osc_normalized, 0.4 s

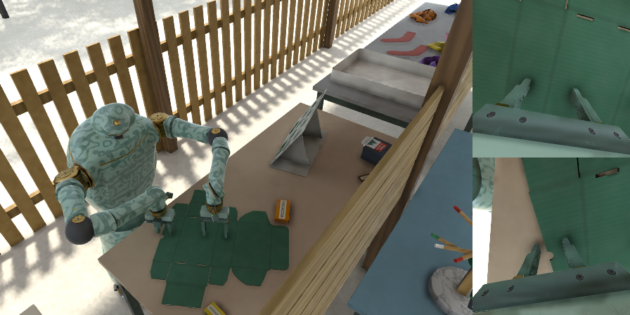R 454 -91 15, 1 1 -100, 88 48 1, 44. L 639 21 17, 13 -23 -96, -87 -49 0, 80. Base. Camera 1260 -621 1178, -47 60 -65, 80 59 -3

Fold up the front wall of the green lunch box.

[-0.070, 0.224, 0.002, -0.005, 0.005, -0.265, 0.20, 0.022, 0.018, -0.005, 0.006, -0.006, -0.262, -0.45, 0.000, -0.001, -0.002]
